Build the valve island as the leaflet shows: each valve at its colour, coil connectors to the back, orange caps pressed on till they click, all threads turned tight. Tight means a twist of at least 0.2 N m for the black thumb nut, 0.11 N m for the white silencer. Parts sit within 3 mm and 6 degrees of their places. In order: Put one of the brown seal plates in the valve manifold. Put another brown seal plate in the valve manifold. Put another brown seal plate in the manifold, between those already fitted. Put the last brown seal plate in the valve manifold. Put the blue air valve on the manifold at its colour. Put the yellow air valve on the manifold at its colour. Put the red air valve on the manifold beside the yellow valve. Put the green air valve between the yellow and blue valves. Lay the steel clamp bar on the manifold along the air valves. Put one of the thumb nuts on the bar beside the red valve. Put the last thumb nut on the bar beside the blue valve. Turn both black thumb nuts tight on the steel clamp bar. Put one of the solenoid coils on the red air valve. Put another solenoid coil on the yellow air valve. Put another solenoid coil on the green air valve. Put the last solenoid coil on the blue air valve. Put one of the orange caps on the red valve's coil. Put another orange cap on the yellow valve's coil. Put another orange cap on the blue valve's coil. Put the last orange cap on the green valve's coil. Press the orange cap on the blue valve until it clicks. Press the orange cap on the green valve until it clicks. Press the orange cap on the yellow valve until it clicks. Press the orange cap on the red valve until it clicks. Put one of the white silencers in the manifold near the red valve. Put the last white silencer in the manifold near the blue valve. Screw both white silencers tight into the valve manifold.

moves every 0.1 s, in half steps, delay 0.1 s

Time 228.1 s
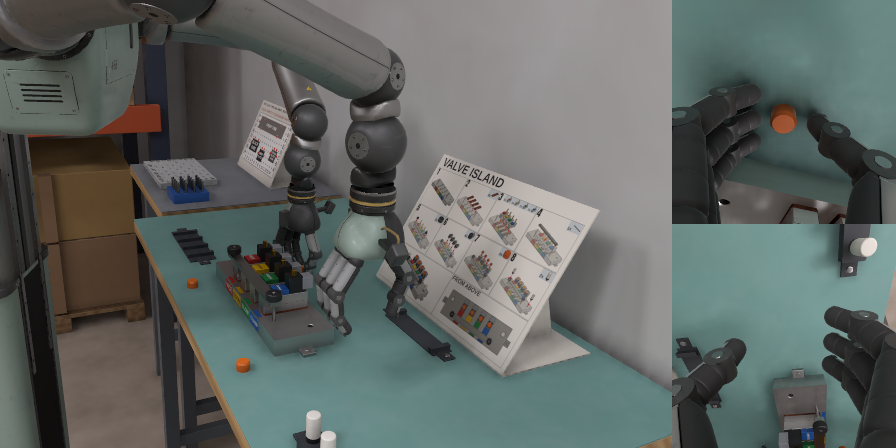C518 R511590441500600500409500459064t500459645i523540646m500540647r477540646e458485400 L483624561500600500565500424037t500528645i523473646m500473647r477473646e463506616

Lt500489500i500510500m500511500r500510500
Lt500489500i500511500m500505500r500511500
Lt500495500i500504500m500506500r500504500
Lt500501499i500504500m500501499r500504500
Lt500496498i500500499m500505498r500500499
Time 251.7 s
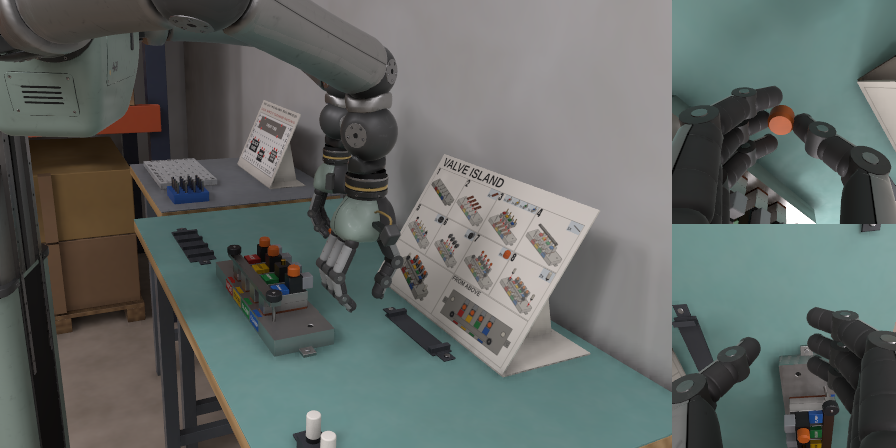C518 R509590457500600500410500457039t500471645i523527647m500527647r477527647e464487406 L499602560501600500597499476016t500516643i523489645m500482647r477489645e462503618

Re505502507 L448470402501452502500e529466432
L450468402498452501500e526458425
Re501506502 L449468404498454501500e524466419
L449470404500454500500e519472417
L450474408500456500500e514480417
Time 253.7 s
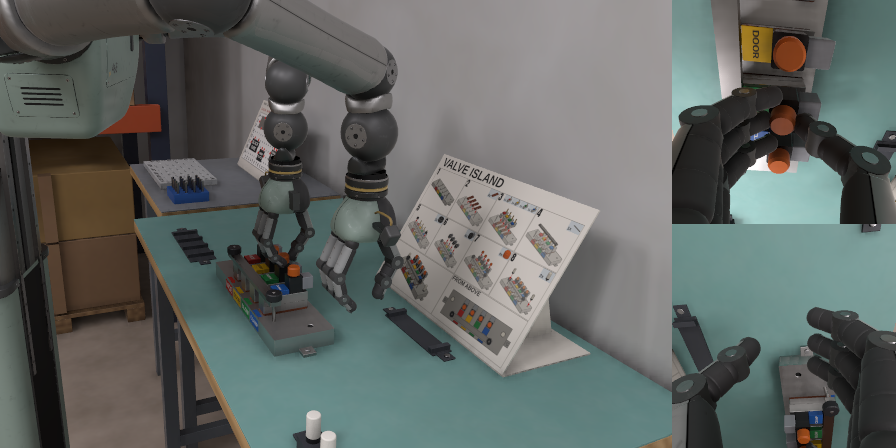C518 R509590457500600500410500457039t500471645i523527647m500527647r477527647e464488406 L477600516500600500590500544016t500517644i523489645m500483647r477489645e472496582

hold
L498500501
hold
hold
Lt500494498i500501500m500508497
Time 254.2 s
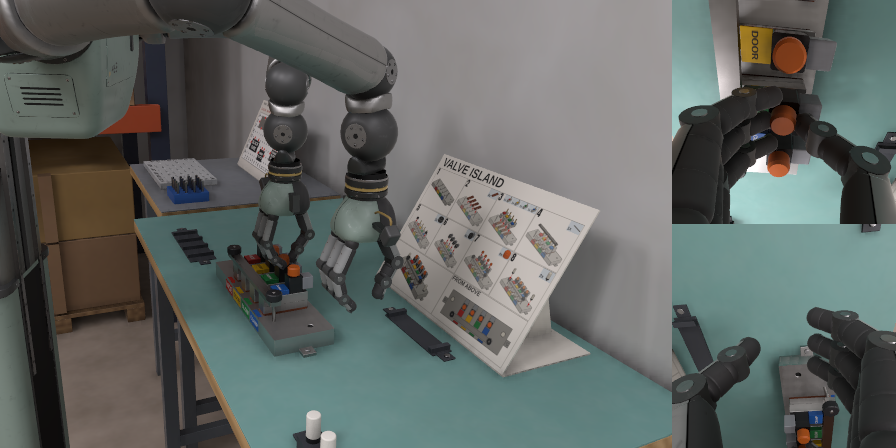C518 R509590457500600500410500457039t500471645i523527647m500527647r477527647e464488406 L477601516500600500590500544016t500517644i523489645m500483647r477489645e472497582

L498498501t500498499i500501500m500503499
Lt500501500i500499500m500499500
Lr500499500
Lt500501500i500498500m500499500r500498500
L496496501t500501500i500498500
L497492503t500503500i500496500m500497500r500496500
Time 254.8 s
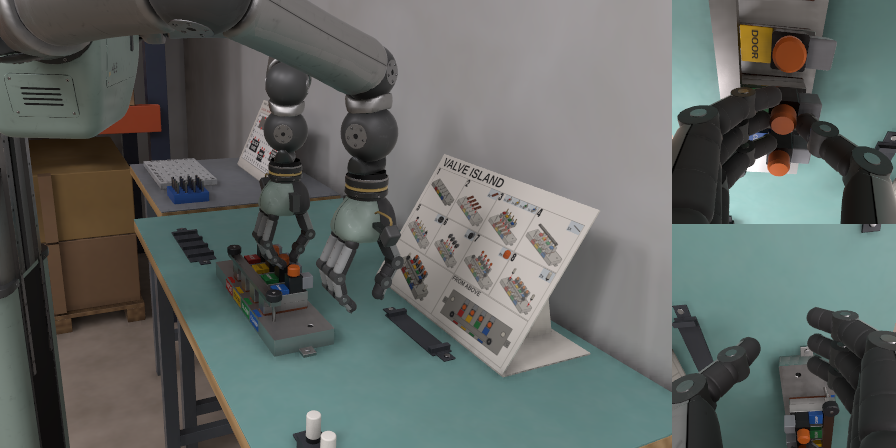C518 R509590457500600500410500457039t500471645i523527647m500527647r477527647e463488406 L477600516500600500590500544020t500519644i523489645m500481647r477487645e472497582

L497488503t500503500i500497500m500498500r500497500
L499476503i500497500
L499468503t500501500i500496501r500497501
L496476501i500495501r500496501
L496492501i500496501r500496501
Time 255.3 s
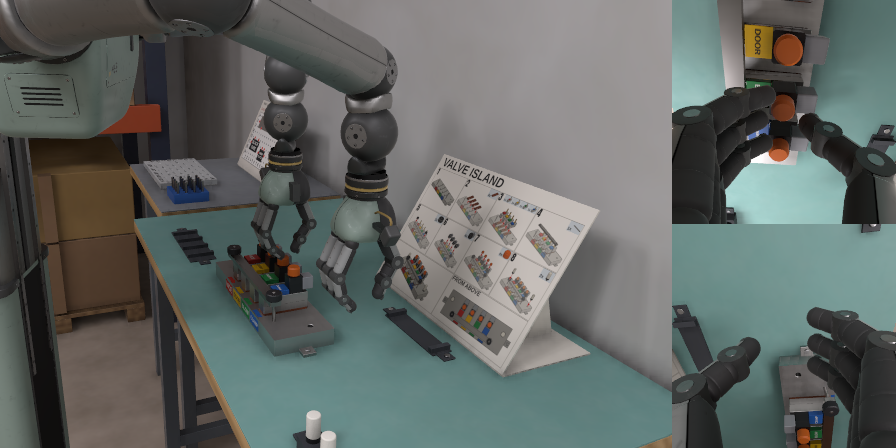C518 R509590457500600500410500457039t500471645i523527647m500527647r477527647e463488406 L477595516500600500590500544024t500521645i523484645m500479647r477483645e472494583

Li500497501r500497501
Lt500501500
Lt500499501i500500501m500503500r500500501
Lt500496500i500504500m500506499r500504500
L499498498t500495500i500504500
L512498476t500495500i500505500m500505500r500505500
L524500452t500495500i500504500m500504500r500504500
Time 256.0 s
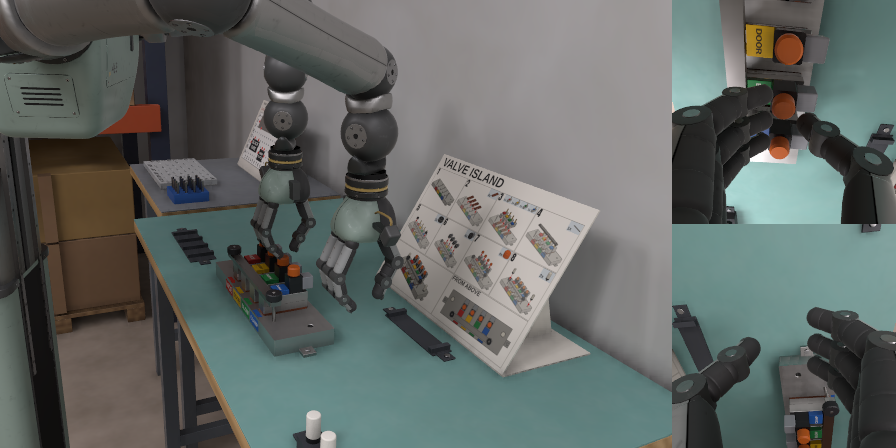C518 R509590457500600500410500457039t500471645i523527647m500527647r477527647e464488406 L477595515500600500590500544018t500519645i523483646m500484646r477483646e472493582

L524500447t500495500i500504500m500504500r500504500
L518500458t500495500i500505500m500505500r500505500
L510504477t500495500m500505500r500505500
L500512496t500495500i500505500m500505500r500505500
L498518505t500495500i500505500m500505500r500505500
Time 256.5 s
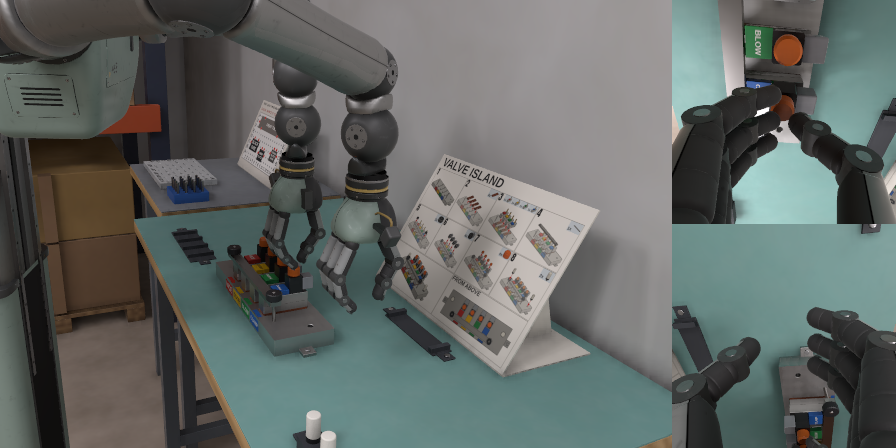C518 R509590456500600500410500457039t500471645i523527647m500527647r477527647e464488406 L483596504500600500590500544005t500512645i523489646m500490647r477489647e472495571

L498522505t500495500i500505500m500504500r500505500
L500526504502498499500t500499500i500501500m500499501r500501500
L500528506t500494497i500502499m500502500r500502499
L500530506
hold
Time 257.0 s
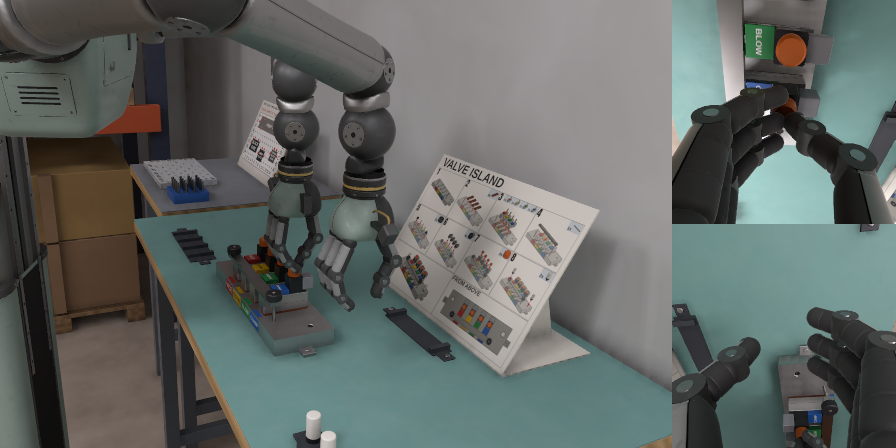C518 R509590457500600500410500457039t500471645i523527647m500527647r477527647e464488407 L483597504500600500589500545000t500509645i523494646m500493645r477494646e472496570

R501500502
L498528505500500500500
Le500510496
hold
hold
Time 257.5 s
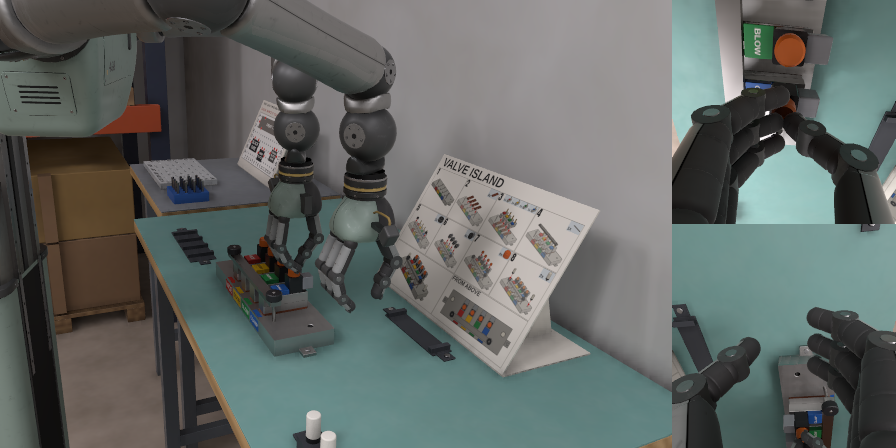C518 R509590457500600500410500457039t500471645i523527647m500527647r477527647e464488407 L483597504500600499589500545000t500508644i523495646m500492644r477495646e472496570

L497514503t500495499m500503501
L495502504t500501500i500496501m500498502r500496501
L495492504t500510501i500488501m500490502r500488501
L495488504t500516501i500484501m500485502r500484501
L494488502t500515500i500486500m500486501r500485500
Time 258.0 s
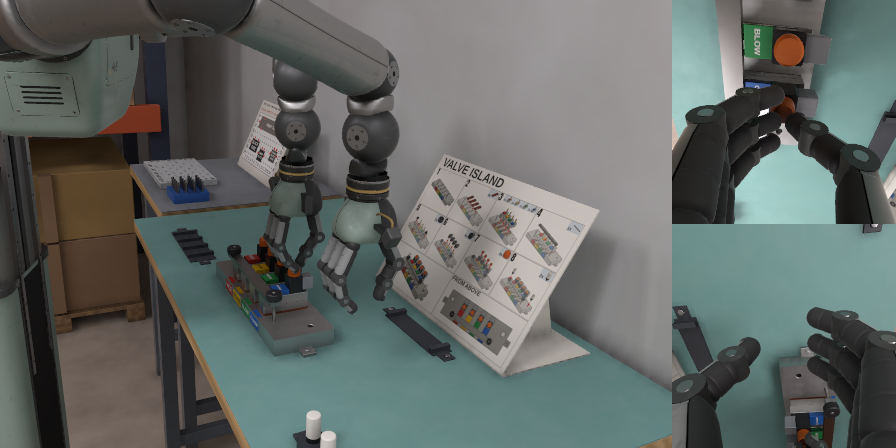C518 R510591456500600500410500457039t500471645i523527647m500527647r477527647e464488407 L483597504500600500589500545008t500513645i523488647m500488646r477488647e472495570

L494492502t500510500i500491500r500491500
hold
hold
hold
L498502501
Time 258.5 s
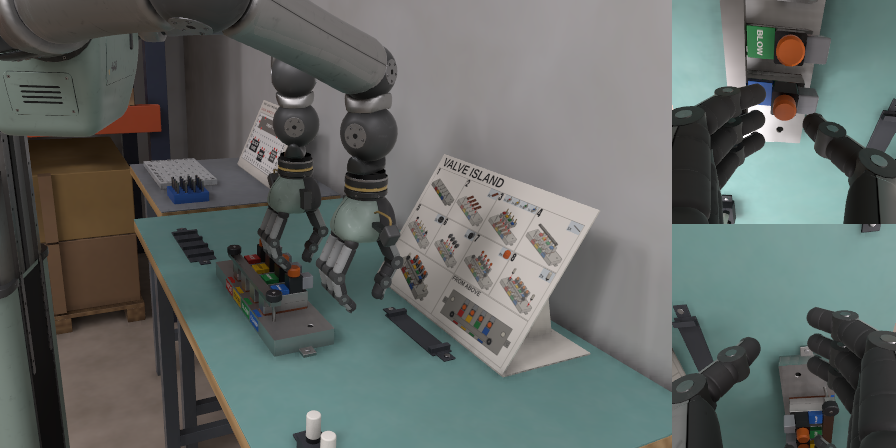C518 R509590457500600500410500457039t500471645i523527647m500527647r477527647e464488406 L483595504500600500589500545031t500525645i523477647m500477647r477477647e472494571

L496510501
L497516503
L497518503
L498516501
L498510501
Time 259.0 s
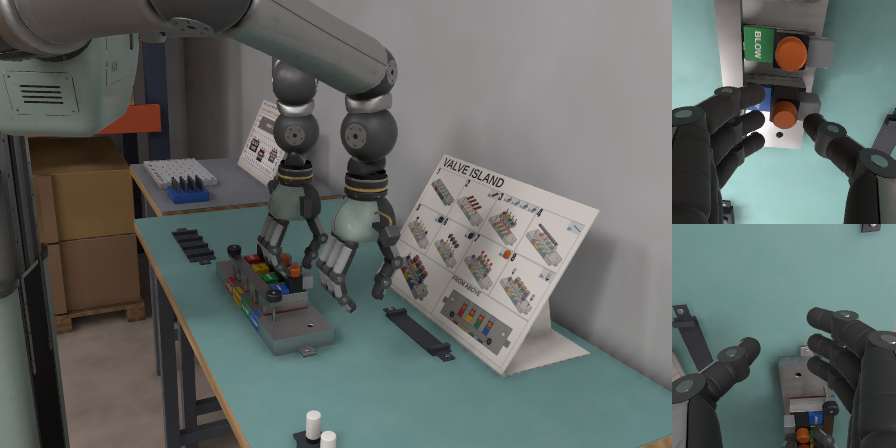C518 R509590457500600500410500457039t500471645i523527647m500527647r477527647e464488406 L482599504500600500589500545031t500525645i523477647m500476647r477477647e472496570

hold
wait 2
Lt500496500i500504500m500504500r500504500
Lt500493500i500507500m500507500r500507500
Lt500490500i500510500m500510500r500510500
Lt500498500i500501500m500501500r500501500
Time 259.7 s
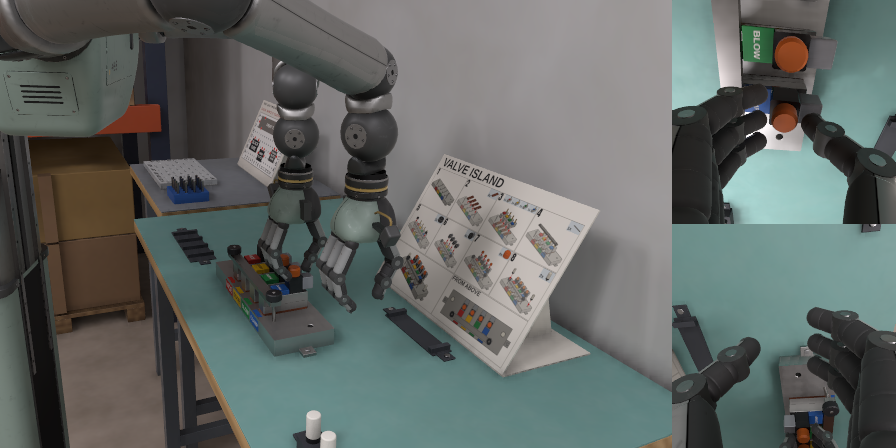C518 R509590457500600500410500457039t500471645i523527647m500527647r477527647e464488406 L483600504500600500589500545025t500523645i523480647m500480647r477480647e472497570

Lt500495498i500502499m500502499r500502499
Lt500493497i500502499m500504498r500502499
L496496501i500503499
L496494501t500493498i500503499r500503499
L496490501m500505499
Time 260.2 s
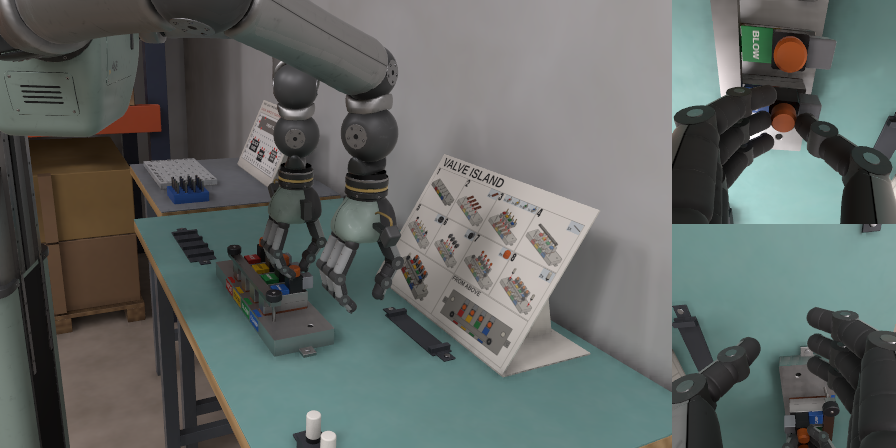C518 R509590457500600500410500457039t500471645i523527647m500527647r477527647e464488406 L483600504500600500589500545018t500518644i523485646m500482647r477486646e472497570

L496488501
L496486501i500501500r500501500
L496486501t500497499
L499484503
L499484503t500498500i500501500m500501500r500501500
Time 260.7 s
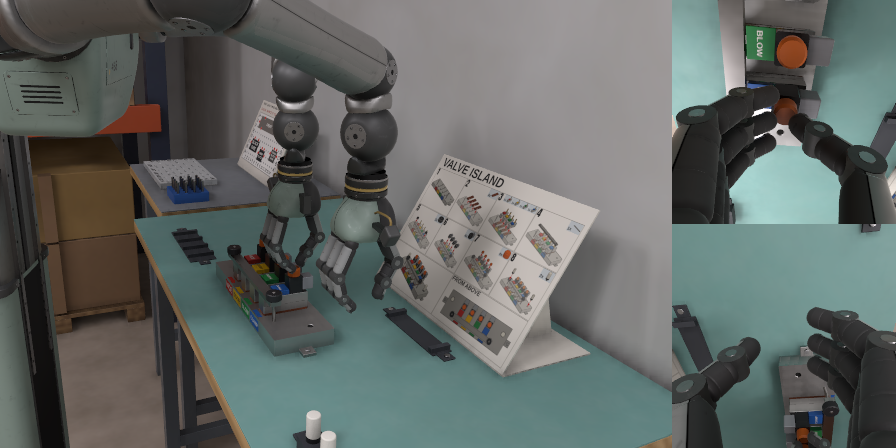C518 R509590457500600500410500457039t500471645i523527647m500527647r477527647e464488406 L482597504500600500589500545009t500513643i523487645m500487646r477487645e472495570

L499486503t500503502i500499501m500499501r500499501
Lt500500502i500502501m500502501r500501501
Lt500500501i500500501m500501500r500500501
Lt500500501m500501500
Lt500499500
L490500517t500493497i500503499m500504499r500504499
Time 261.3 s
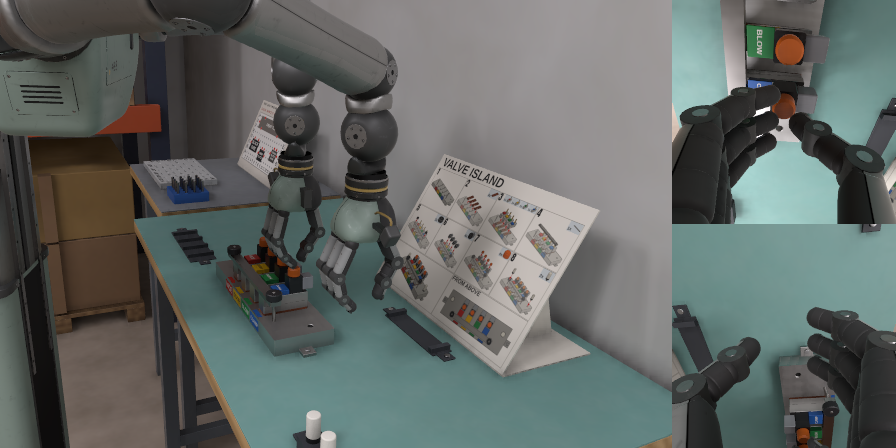C518 R509590457500600500410500457039t500471645i523527647m500527647r477527647e464488406 L483595504500600500589500545008t500513645i523488646m500488646r477487647e472494571

L478500541t500497500i500503500m500503500r500503500
L471500557t500496500i500504500m500504500r500505500
L472498554t500498501i500504500m500504500r500504500
L481502538t500497500i500504500m500504500r500505500
L490508517t500497500i500504500m500504500r500504500
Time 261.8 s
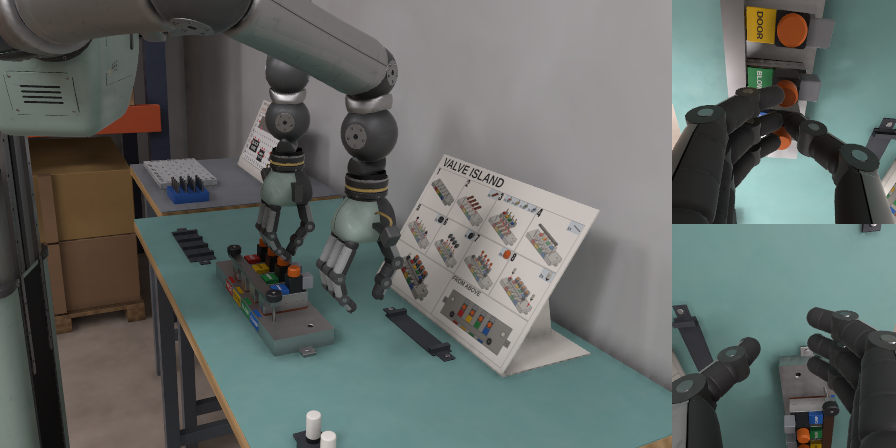C518 R509590457500600500410500457039t500471645i523527647m500527647r477527647e464488406 L478595514500600500589500545000t500509644i523491646m500492646r477492647e472494581

L497516503t500492496i500504498m500504498r500504498
L498522501t500483491i500508496m500510496r500508496e501506493
L498524501t500486493i500505497m500507497r500506497e501508493
L496526501t500491496i500501500m500505499r500501500
L496528501t500495499i500496502m500503500r500497502
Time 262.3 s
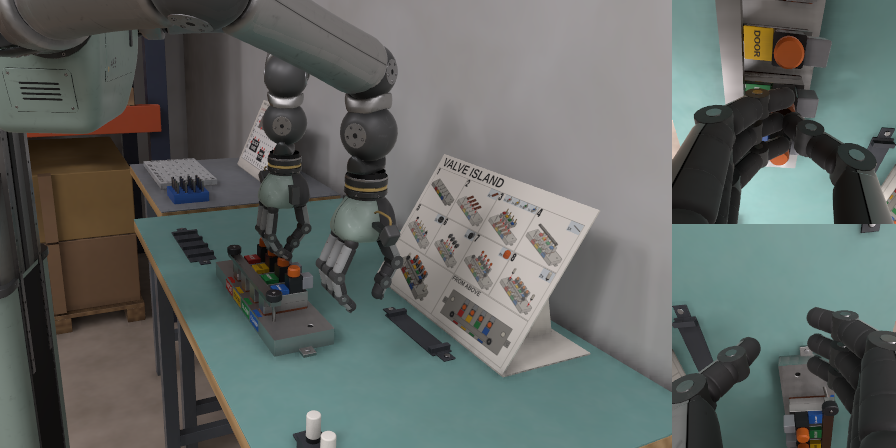C518 R509590457500600500410500457039t500471645i523527647m500527647r477527647e464487407 L477597516501600500589499545000t500507644i523499643m500493645r477500644e472494582

Lr500496502
hold
L496528501
hold
L494520500t500497499i500498501m500502501r500498500
L494508500t500505500i500491501m500495502r500491501
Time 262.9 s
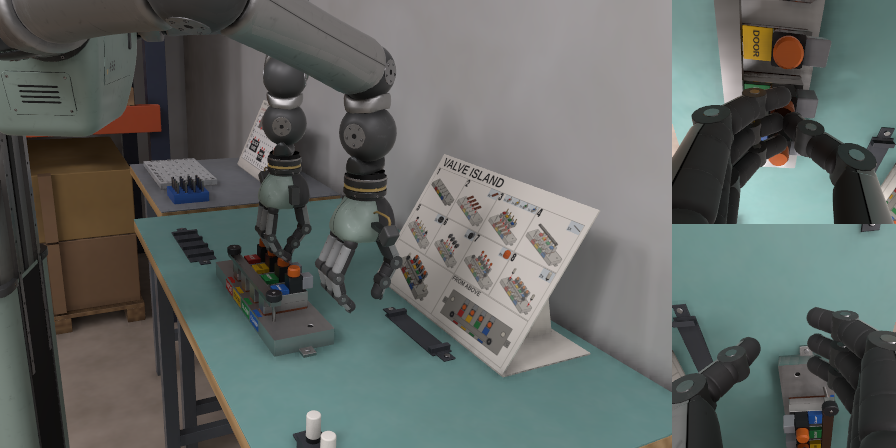C518 R509590457500600500410500457039t500471645i523527647m500527647r477527647e464488407 L477597516501600500589499545000t500507644i523496645m500493645r477497646e472494582

L493498499t500514501i500484501m500487502r500484501
L494490500t500517501i500483501m500484502r500483501
L494486500m500484502r500487501
L494490502i500494500r500493500
Lm500497500
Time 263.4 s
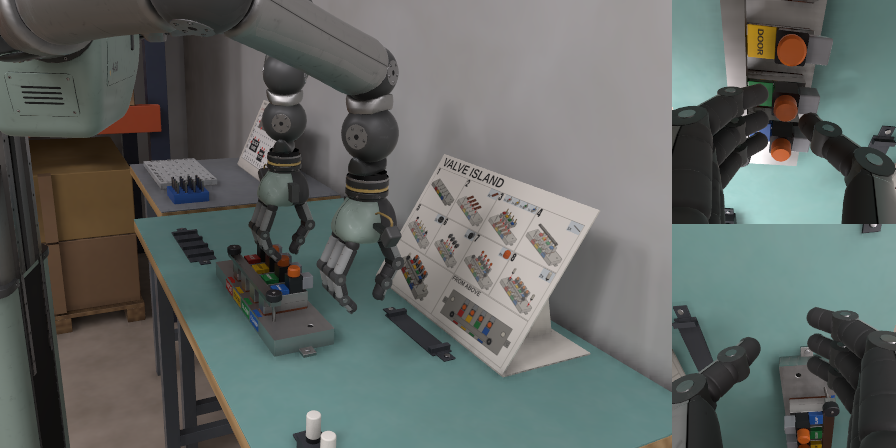C518 R509590456500600500410500457039t500471645i523527647m500527647r477527647e464488406 L477596515500600500589500545027t500523645i523478647m500478647r477478647e472494582

hold
hold
hold
L496504501
L496512501
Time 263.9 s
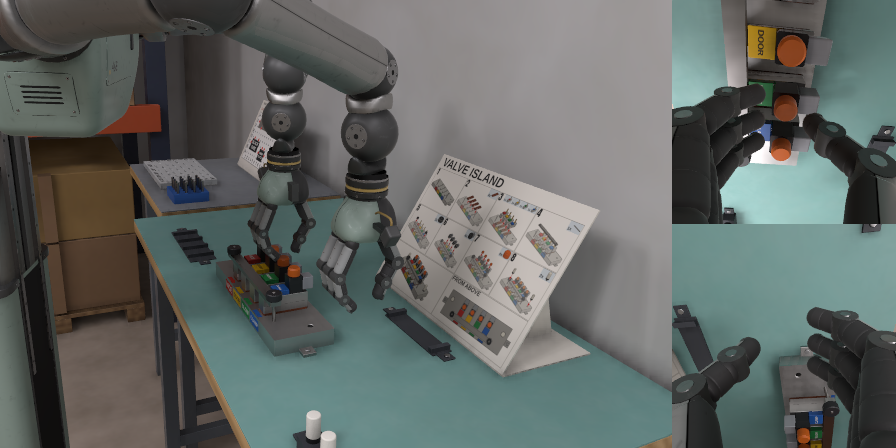C518 R509590457500600500410500457039t500471645i523527647m500527647r477527647e464488406 L477596516500600500589500545031t500525645i523477647m500476647r477477646e472493582

L496518501
L496520501
L499514503
hold
hold
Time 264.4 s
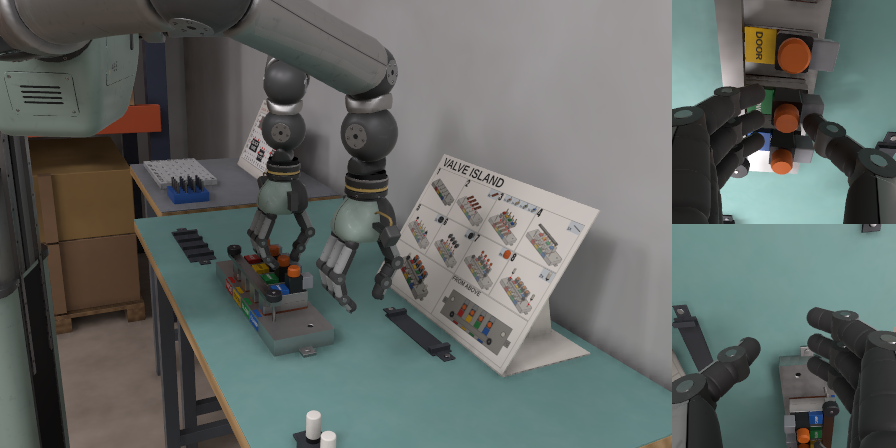C518 R509590457500600500410500457039t500471645i523527647m500527647r477527647e464488406 L477600516500600500589500545031t500525645i523477647m500476647r477477646e472496581

hold
Lt500496500i500503500m500504500r500503500
Lt500492500i500507500m500507500r500507500
Lt500489500i500510500m500510500r500510500
Lt500494500i500510500m500505500r500507500
Lt500501499i500505500m500506500r500505500
Lt500496498i500500499m500502499r500500499
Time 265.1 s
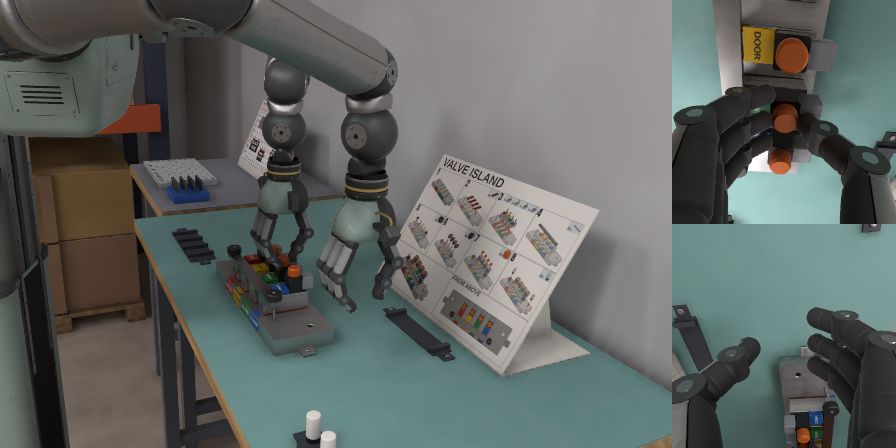C518 R509590457500600500410500457039t500471645i523527647m500527647r477527647e464488406 L477600516500600500589500545018t500519646i523485647m500483647r477485647e472496582

Lt500492497i500500499m500503498r500501499
Lt500488496i500501499m500504498r500502499
L496498501
L496494500t500490497m500505499
L494490500m500506498
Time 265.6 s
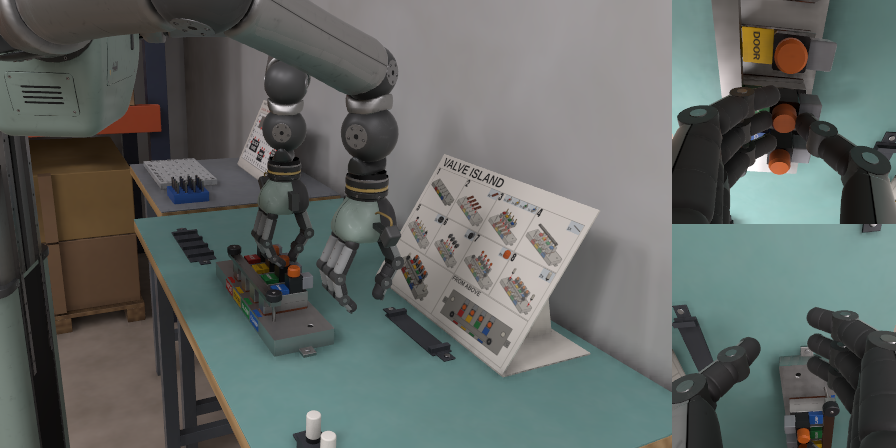C518 R509590457500600500410500457039t500471645i523527647m500527647r477527647e464488406 L477600516500600500589500545017t500518645i523488646m500483647r477488645e472496582

L494488500i500501500
L496486500
L496484500t500495498i500499500m500503499r500499500
L496484501t500496499i500499500
L499484503t500497499i500501500m500501500r500501500
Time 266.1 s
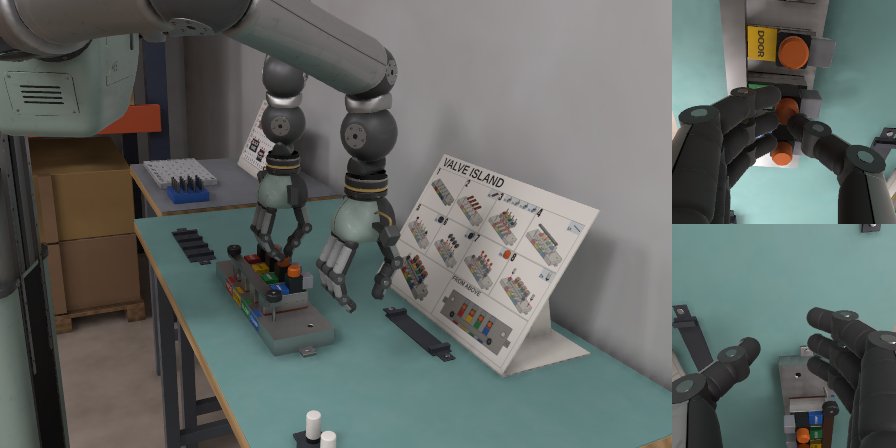C518 R509590457500600500410500457039t500471645i523527647m500527647r477527647e464488406 L476597516500600500589500545006t500512643i523488646m500488645r477488645e472495582

L499488503t500497499
Lt500502502i500501501m500500501r500500501
Lt500503502i500498501m500498501r500498501
Lt500499500i500501500m500501500r500501500
Lt500501501i500501501m500501501r500501501
L491498516t500496498i500503499m500502499r500502499
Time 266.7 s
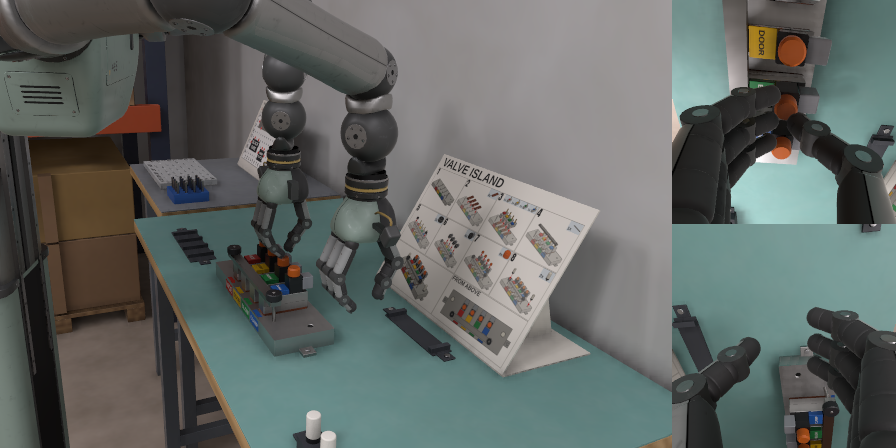C518 R509590457500600500410500457039t500471645i523527647m500527647r477527647e464488406 L476595516500600500589500545006t500511644i523488646m500488646r477488646e472493582

L478498543t500499501i500502500m500501500r500502500
L474498558t500497501i500505500m500504500r500505500
L476498553m500503501r500503501
L483502537t500496500i500505500m500504500r500504500
L491510516m500505500r500504500
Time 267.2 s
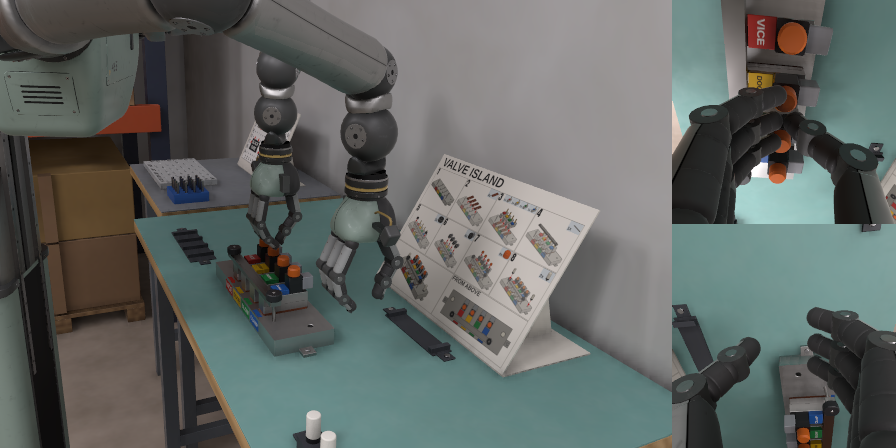C518 R509590457500600500410500457039t500471645i523527647m500527647r477527647e464488406 L472595527500600500589500545000t500509645i523493647m500492647r477492647e471493592

L496516501t500492496i500504498m500504498r500505498
L497522499t500483491i500509496m500510496r500509496
L496524501t500487494i500506498m500507498r500505498
L496526501t500492497i500501500m500505499r500501500
L496528500t500495499i500496502m500503500r500497502
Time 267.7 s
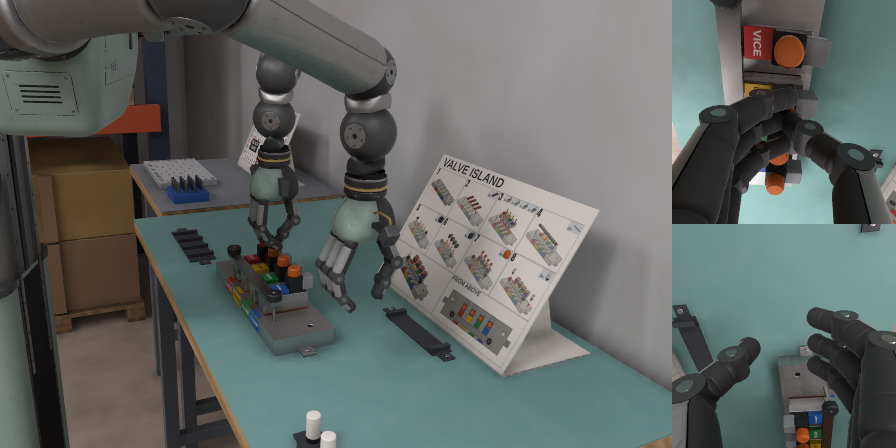C518 R509590457500600500410500457039t500471645i523527647m500527647r477527647e464488406 L472597528501600500589499545000t500507644i523501644m500493645r477500644e471495594

hold
hold
hold
hold
L494514500t500497498i500498500m500501501r500497500e501502497
L491502499t500505500i500490501m500494502r500490501
